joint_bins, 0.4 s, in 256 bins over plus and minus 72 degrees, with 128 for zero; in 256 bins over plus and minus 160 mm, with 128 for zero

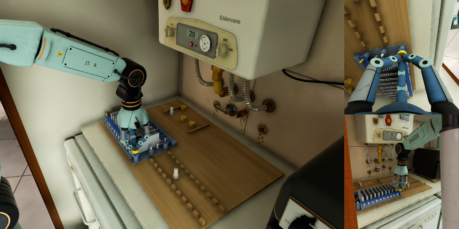R joints -5 -5 112 1 60 -133, 373 38 86, 1 3 -100, -74 68 2, 6, tips 0 -10 146, 10 6 147, -9 5 147. Torso joints 105. Base. Camera 119 -526 580, 50 69 -53, 82 -58 1

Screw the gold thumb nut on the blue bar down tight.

128 130 129 128 125 88 10 128 128 128 128 128 128 128 128 128 128 128 128 128
